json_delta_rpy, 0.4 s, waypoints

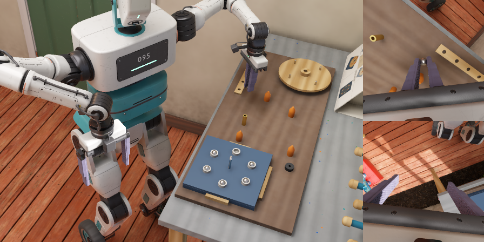R 349 -280 180, 0 0 -100, 0 100 0, 128. L 236 443 95, 0 0 -100, -96 28 0, 18. Base. Camera 1240 -733 1312, -56 47 -68, 61 79 4

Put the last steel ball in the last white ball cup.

{"right": {"position": {"x": 0.1, "y": -0.3, "z": 0.4}, "rotation": {"roll": 0.0, "pitch": -0.1, "yaw": 0.0}}, "left": {"position": {"x": 92.4, "y": -112.3, "z": 11.6}, "rotation": {"roll": -0.3, "pitch": -0.3, "yaw": 0.1}, "grip": 0.08}, "base": {"forward": -0.1, "left": 0.0, "turn_left": 0.0}}
